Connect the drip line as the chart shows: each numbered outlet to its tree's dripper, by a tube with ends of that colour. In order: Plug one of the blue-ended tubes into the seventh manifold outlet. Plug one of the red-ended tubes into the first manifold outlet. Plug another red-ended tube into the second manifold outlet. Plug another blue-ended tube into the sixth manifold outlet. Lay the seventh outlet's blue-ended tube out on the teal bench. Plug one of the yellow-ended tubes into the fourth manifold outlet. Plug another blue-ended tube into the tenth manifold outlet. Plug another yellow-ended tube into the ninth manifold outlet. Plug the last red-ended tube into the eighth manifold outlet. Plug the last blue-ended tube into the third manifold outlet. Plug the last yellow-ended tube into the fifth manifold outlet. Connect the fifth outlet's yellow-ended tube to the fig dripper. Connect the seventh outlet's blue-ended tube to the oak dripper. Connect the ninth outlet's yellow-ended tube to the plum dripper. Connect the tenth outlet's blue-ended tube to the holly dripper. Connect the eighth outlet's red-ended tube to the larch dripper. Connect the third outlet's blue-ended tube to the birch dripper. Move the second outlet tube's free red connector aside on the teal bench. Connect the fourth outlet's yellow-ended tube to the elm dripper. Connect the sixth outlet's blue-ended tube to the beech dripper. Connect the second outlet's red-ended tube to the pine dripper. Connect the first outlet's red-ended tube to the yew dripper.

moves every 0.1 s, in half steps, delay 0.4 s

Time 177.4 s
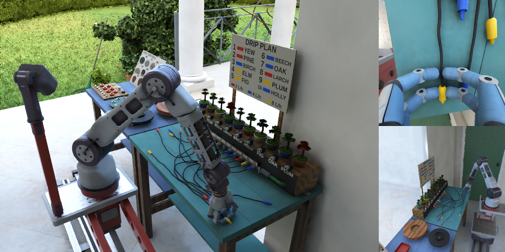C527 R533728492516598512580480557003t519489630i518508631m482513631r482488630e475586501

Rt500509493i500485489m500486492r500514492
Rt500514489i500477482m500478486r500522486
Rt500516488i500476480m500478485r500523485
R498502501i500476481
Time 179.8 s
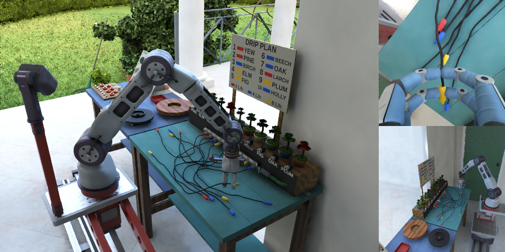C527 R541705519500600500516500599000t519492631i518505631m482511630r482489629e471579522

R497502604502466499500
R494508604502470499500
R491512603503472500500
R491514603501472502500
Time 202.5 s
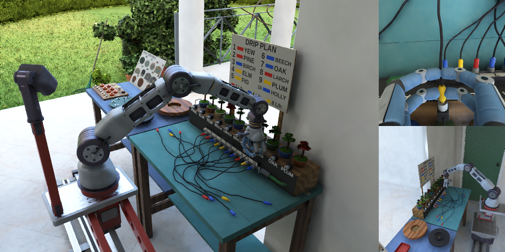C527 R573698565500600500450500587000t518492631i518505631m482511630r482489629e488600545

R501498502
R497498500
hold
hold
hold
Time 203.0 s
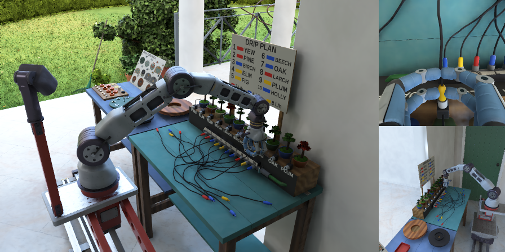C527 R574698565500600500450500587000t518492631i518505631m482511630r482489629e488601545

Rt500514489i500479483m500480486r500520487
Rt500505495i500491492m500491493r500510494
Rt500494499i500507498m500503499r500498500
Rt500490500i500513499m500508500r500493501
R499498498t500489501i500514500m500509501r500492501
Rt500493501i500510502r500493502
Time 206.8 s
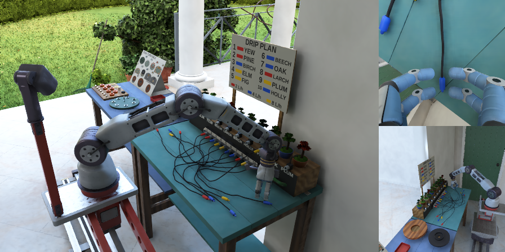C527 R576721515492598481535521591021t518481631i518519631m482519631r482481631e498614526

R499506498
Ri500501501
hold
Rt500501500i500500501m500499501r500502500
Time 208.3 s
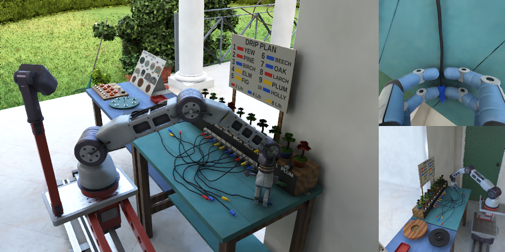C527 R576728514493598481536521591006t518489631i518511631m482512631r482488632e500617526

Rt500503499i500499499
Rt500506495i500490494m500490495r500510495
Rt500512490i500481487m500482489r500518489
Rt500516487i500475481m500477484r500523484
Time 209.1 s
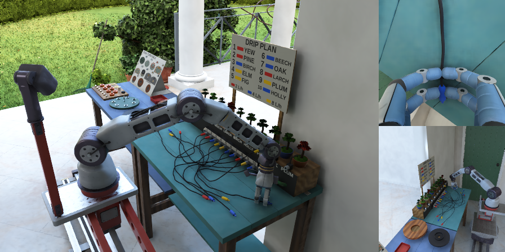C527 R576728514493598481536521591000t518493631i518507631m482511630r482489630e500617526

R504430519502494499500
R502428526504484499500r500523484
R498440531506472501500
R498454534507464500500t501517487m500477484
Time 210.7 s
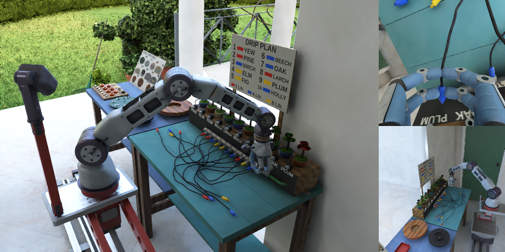C527 R575699534502600495471506596000t519493632i518507632m482510630r482489630e488598531

R522514516
R514510509500500500500
R505504504
hold
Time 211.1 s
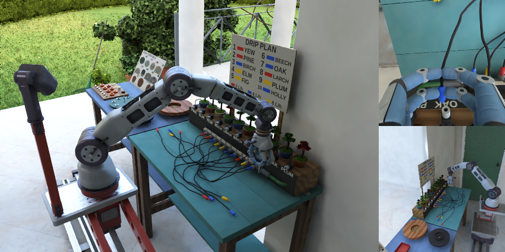C527 R577695542500600500450500587000t519494632i518507632m482510630r482489630e489599533

hold
hold
R506500505
R512500509
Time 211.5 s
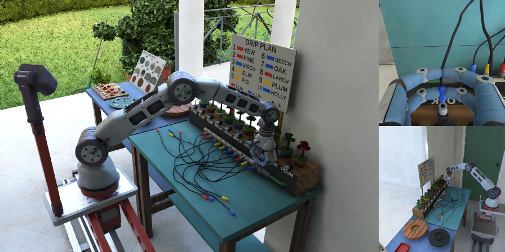C527 R580697544500600500449500586000t519494632i518507632m482510630r482489630e491603534

R513504511500498500500
R513502508
R513502508
R513498508
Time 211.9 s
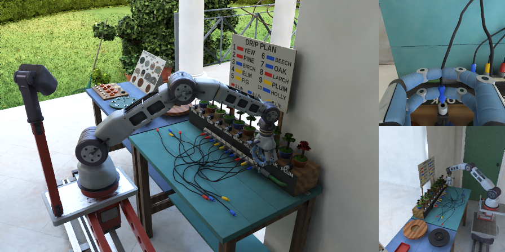C527 R581697545500600500449500586000t519494632i518507632m482510630r482489630e492603535

R512498509r500524483
R514498509
hold
R509496506500500497500
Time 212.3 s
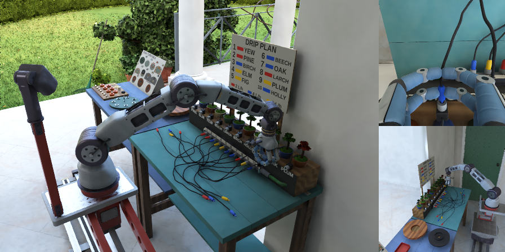C527 R583697546499600500448500585000t519494631i518507632m482510630r482488631e494607536

hold
hold
R501496502
R497496500
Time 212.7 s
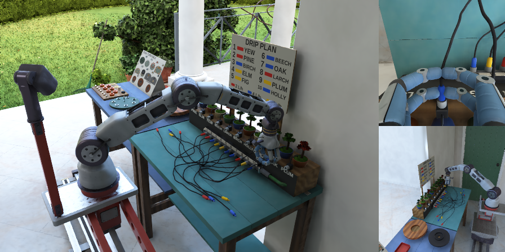C527 R585697547499600500448500585000t519494631i518507632m482510630r482488631e495609536

hold
hold
hold
Rt499514489i500478483m500480486r500522485
Rt499504494i500490491m500491493r500511492
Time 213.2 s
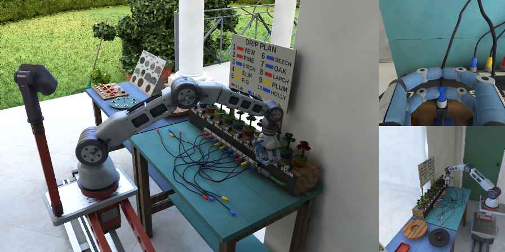C527 R585697547500600500448500586000t519494631i518507632m482510630r482488631e494608536

Rt500492499i500506498m500504499r500498498
Rt500488500i500512499m500509500r500493499
Rt500488501i500514501m500510501r500493500
R499500498i500509501m500507501r500494501
Rt500498500i500503501m500502501r500498501
Rt500501500
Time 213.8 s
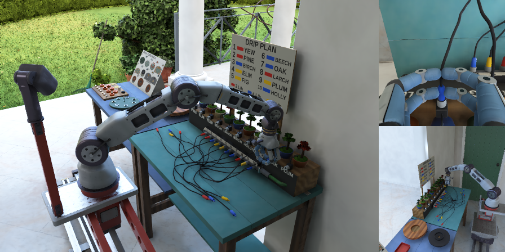C527 R584697547500600500448500586002t518490630i518508629m482511629r482487630e494608536

R499494498
R496482498
R488466494500504500500
R475450486499510498500
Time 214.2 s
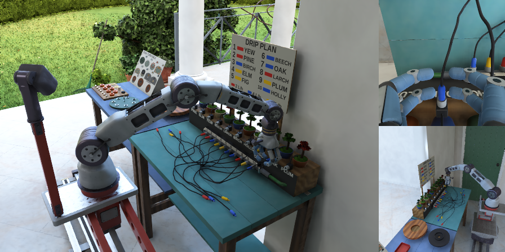C527 R584697547500600500448500585023t518480631i518519631m482519631r482481631e494607536

R461456481497518500500
R451482477494528499500
R445506476493534498500
R444512474493536498500
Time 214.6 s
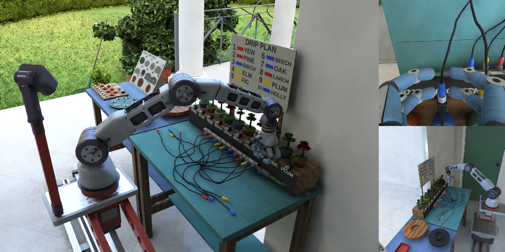C527 R582692546500600500450500587021t518482631i518519631m482519631r482481631e493605536

R445514476494536499500
R445514476494538499500
R445512476493538500500
R445512476493536500500
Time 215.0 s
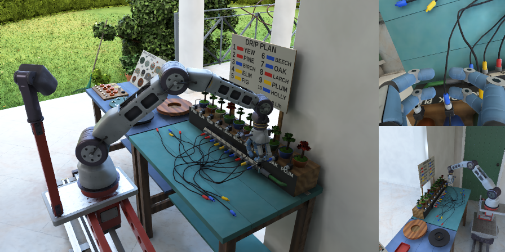C527 R572689541502600496469505595021t518482631i518519631m482519631r482481631e484593534

R445512476493536500500
R444512474493536500500
R445514476494536502500
R445514476494536502500
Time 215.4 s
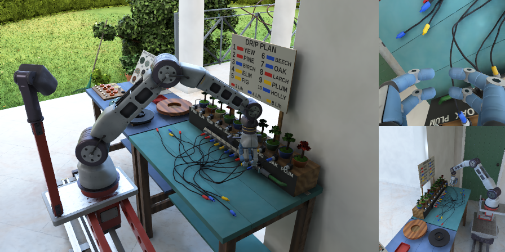C527 R560692536500600491496509599021t518482631i518519631m482519631r482481631e478586533

R445514476494536502500
R444514474492536503500
R448528476494536505500
R455554479495532504500
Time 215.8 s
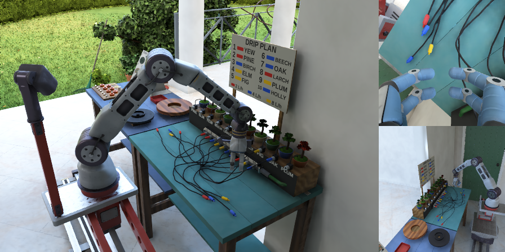C527 R548695530497599486523514596021t518482631i518519631m482519631r482481631e472580531

R468576484497522502500
R484586492498510501500
R496576498
R498554501
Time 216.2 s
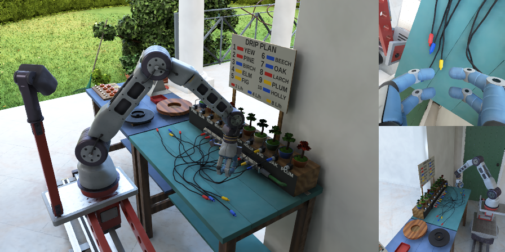C527 R536700525491598483547519586021t518482631i518519631m482519631r482481631e469578530

R500528500
R500512500
hold
hold
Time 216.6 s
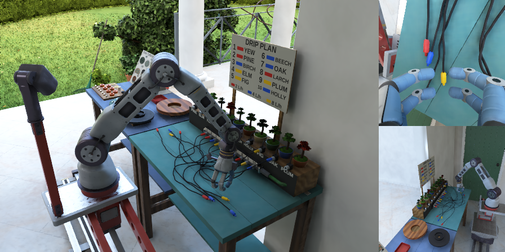C527 R533716524489598483553521582021t518482631i518519631m482519631r482481631e476584530

hold
R500510500
R499522498
R496534495500502500500
R495538494
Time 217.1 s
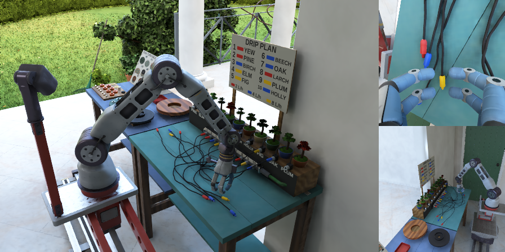C527 R533718524489598483553521583021t518482631i518519631m482519631r482481631e478586530

R496536495
R499528496
hold
R499506498
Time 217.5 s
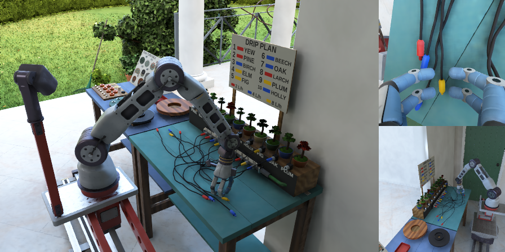C527 R532724523489598483553521582021t518482631i518519631m482519631r482481631e480588530

hold
hold
Rt500503500i500498501m500497501r500504500
Rt500505500i500496501m500496501r500505500
Rm500496501r500505500
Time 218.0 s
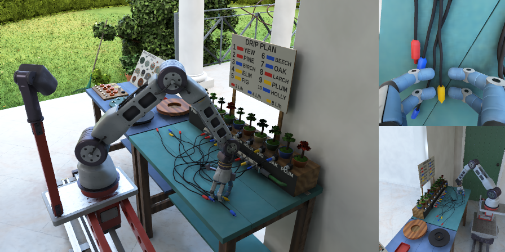C527 R532728523489598483553520582020t518482631i518518630m482518630r482481631e483591530

Rt500504500i500496501m500496501r500505500
Rt500503500i500496501m500496501r500505500
Rt500503500i500496501m500496501r500505500
Rt500504500i500496501m500501500r500500499
Rt500504500i500495500
Rt500504500i500495500
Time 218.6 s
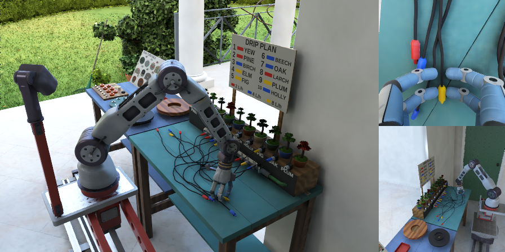C527 R532728523489598483553520582011t518487631i518514630m482513630r482486631e483591530

Rt500504500i500495500
Rt500504500i500495500
Rt500505499i500495500
Rt500506495i500491494m500491496r500509495
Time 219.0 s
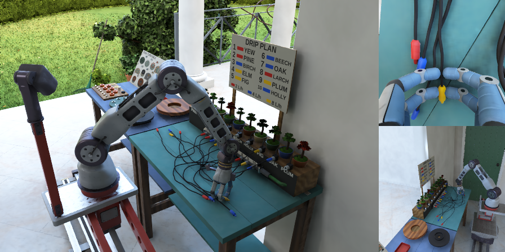C527 R532728523489598483553520582002t518491631i518509630m482512630r482487631e483591530

Rt500511491i500482488m500482490r500518490
Rt500516487i500476481m500477484r500523484
hold
R499500498
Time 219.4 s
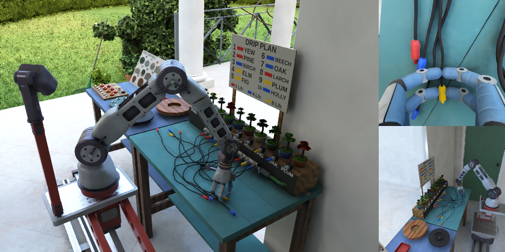C527 R532728523489598483553520582000t518493632i518508632m482513630r482487631e483591530

R499492498
R502478503r500522485
R507462510
R509460513
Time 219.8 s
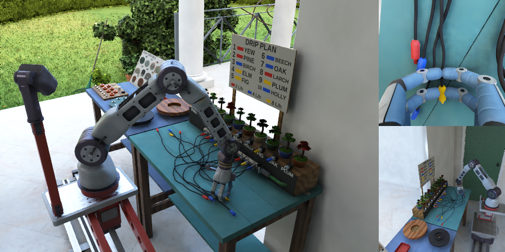C527 R532728523489598483553520582000t518494631i518508630m482511630r482489629e483591530

R508470514
R506484511
hold
hold
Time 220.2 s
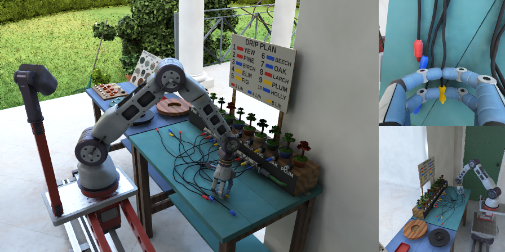C527 R533724523489598483553520582000t518494631i518508630m482511630r482489629e481588530

hold
R501488502
R505470504500498500500
R516446501502488499500
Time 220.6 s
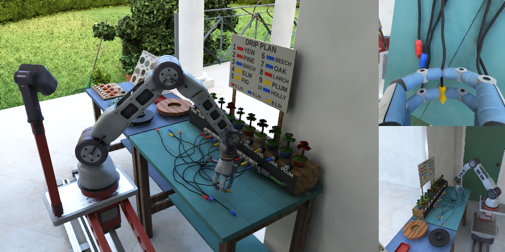C527 R534719525489598483553521582000t518494631i518508630m482511630r482489629e479587531

R526430498503478498500
R532424493504472499500
R536428491506466498500
R536434488506464498500
R535440484506462498500
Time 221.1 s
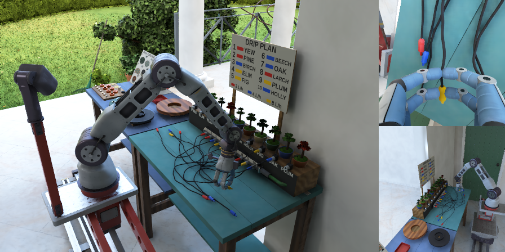C527 R536713526490598483550520584000t518494631i518508630m482511630r482489629e476584531

R533454478506462498500
R531466472506464498500
R531484472506464501500
R536494471506464501500i500476482
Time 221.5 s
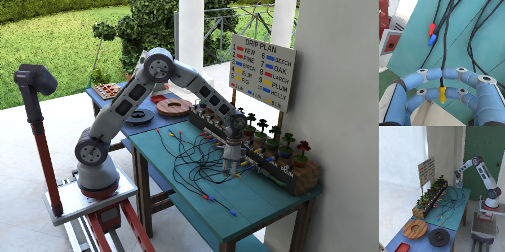C527 R543698524495599485529515594000t518494631i518508630m482511630r482489629e471579529

R547502480507464500500
R563504491507464500500
R579508506506462501500
R589508516506462501500
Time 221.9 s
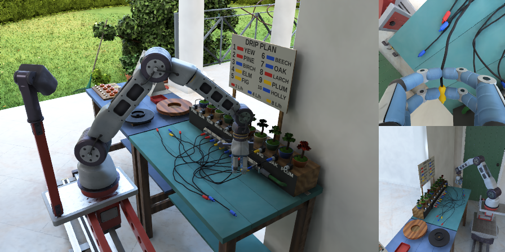C527 R550690519500599489503511599000t518494631i518508631m482511630r482489629e470578525

R596508526507464502500
R599510529507466502500
R590514531504472502500
R573518528503482500500
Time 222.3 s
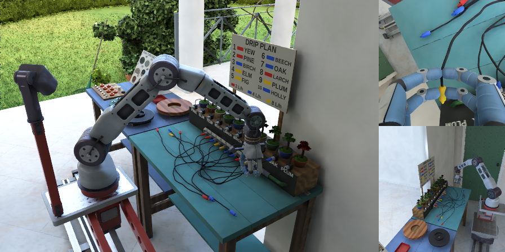C527 R563691517501600495476506597000t518494631i518508631m482511630r482489629e478586522

R549518523502492499500
R531516515
R513510508
R504504502
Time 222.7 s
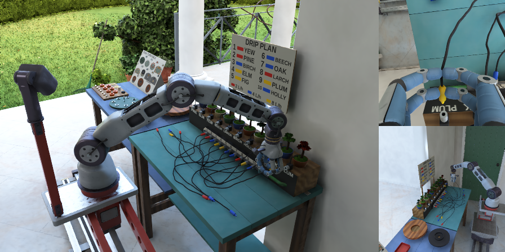C527 R583693522500600499453501588000t519494631i518508631m482511630r482489629e493604524

hold
hold
hold
hold
